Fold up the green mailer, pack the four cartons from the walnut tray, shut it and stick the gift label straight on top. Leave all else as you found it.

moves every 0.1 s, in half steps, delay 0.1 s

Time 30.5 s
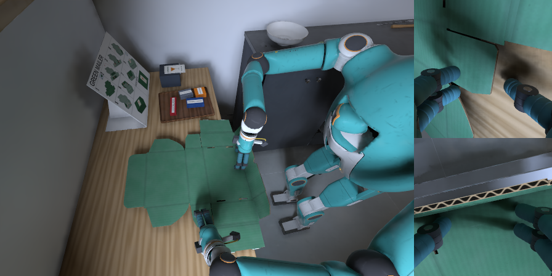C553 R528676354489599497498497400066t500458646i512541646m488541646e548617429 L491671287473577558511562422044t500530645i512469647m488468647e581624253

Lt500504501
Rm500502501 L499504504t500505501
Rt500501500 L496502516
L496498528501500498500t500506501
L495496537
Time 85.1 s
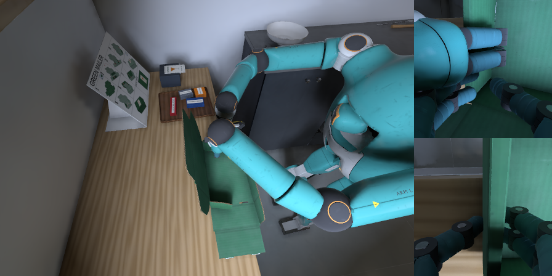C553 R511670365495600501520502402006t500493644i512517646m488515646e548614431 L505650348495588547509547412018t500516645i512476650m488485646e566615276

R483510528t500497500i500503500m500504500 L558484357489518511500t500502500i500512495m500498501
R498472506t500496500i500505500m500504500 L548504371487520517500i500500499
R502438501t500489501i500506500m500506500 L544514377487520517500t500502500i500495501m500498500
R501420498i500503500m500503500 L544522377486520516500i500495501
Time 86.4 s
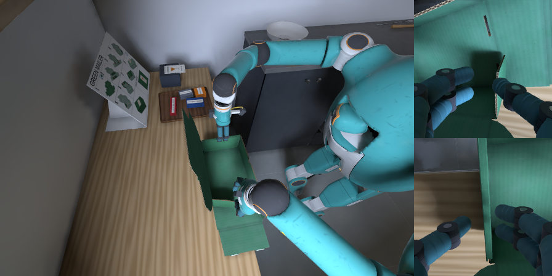C553 R509654368500600502516502401024t500479645i512520647m488520647e546606431 L521653304488593535483533407019t500519646i512482647m488483647e588615241

R503500499
L500502500
hold
hold
R500496500t500497500i500503500m500503500 L486508452495486513500
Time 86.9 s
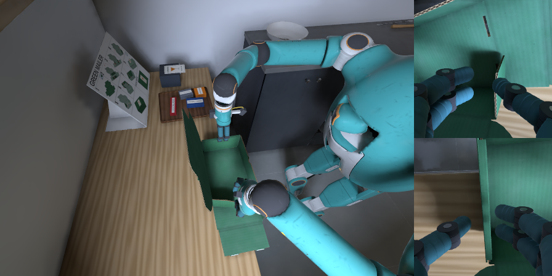C553 R509654368500600502516502401024t500479645i512520647m488520647e546606431 L521653304488593535483533407019t500519646i512482647m488483647e588615241

R500492500500498500500t500495500i500504500m500504500 L477514413491474524500
R501494496497482501500t500489500i500511500m500511500 L485510431493480519500e541490464
R502498490495464502500 L495504474
R501500481495448502500
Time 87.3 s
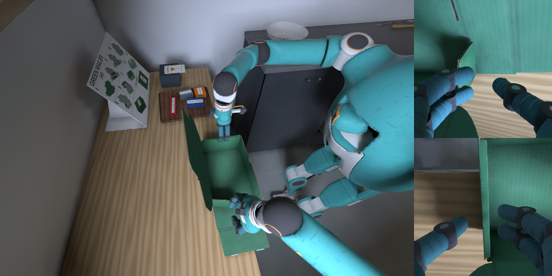C553 R510653367499600500525501403038t500472645i512527647m488527647e547606432 L518655291472592529491527404019t500519646i512482647m488483647e595614235

R501502468492436504500
R504504461492430504500
R506508460492430504500
R507520458490430503500e497508484
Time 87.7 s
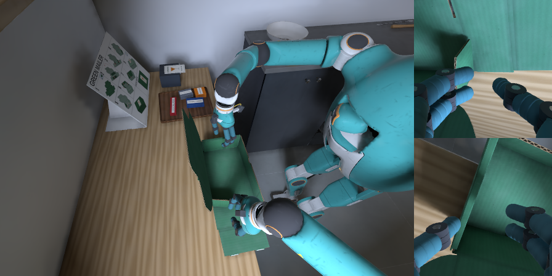C553 R510653360498600494567497426047t500468645i512532647m488532647e546607429 L517655291473592529491527404019t500519646i512482647m488483647e595614235

R509534459490430503500e499514485
R510544461490432505500
R508550467492436505500
R505550476495456502500
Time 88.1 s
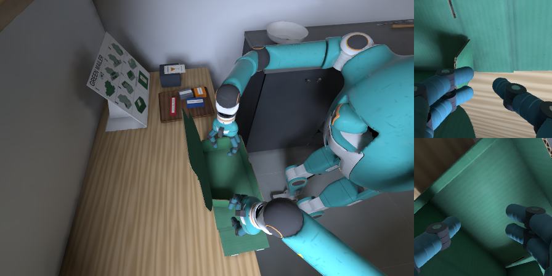C553 R512661352500599487595495468047t500468645i512532647m488532647e546611425 L517655291473592529491527404019t500519646i512482647m488483647e595614235

R503550482497480501500
R502550488
R502548494
R501530498
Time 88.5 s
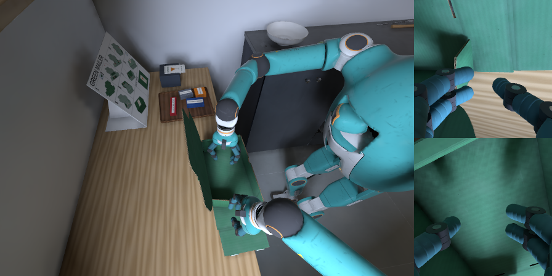C553 R513673348502599485598496482047t500468645i512532647m488532647e547617423 L517655291473592529491527404019t500519646i512482647m488483647e595614235

hold
hold
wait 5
R500502500
R500508500
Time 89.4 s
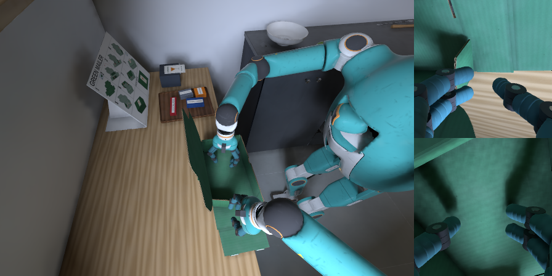C553 R513674348501599485598496482047t500468645i512532647m488532647e547617423 L517655291473592529491527404019t500519646i512482647m488483647e595614235

R500512500
R500514500
R500516500
R500522500
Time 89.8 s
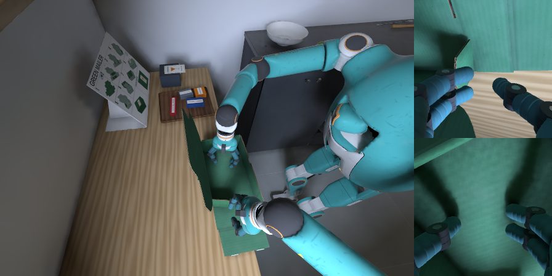C553 R512675348501599485598497482046t500468645i512532646m488532647e548618423 L517655291473592529491527404019t500519646i512482647m488483647e595614235

R502524501t500498501
hold
Ri500499501
Rt500497502
